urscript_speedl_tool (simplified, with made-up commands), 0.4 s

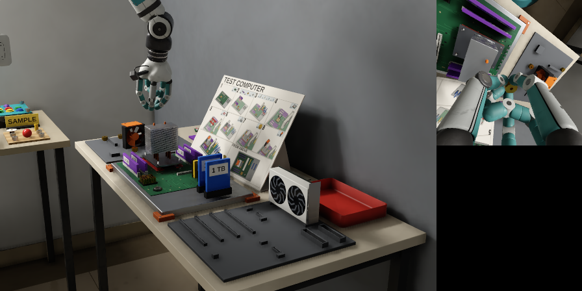R -206 344 1574, -16 96 21, -3 -21 98, 21, tips 0 -16 147, 14 -6 149, -13 -17 93, -12 14 150, -16 -5 146. Base. Camera 555, 0 29 96, 100 0 0

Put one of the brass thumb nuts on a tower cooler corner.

speedl(in_tool([-0.169, -0.161, -0.053, 0.01, 0.00, 0.02]), a=5)
rq_move(245)
set_thumb([0.000, 0.000, 0.000])
set_index([0.000, 0.000, 0.000])
set_middle([0.000, 0.000, 0.000])
set_ring([0.000, 0.000, 0.000])
set_little([0.000, 0.000, 0.000])
set_base([0.000, 0.000, 0.000])
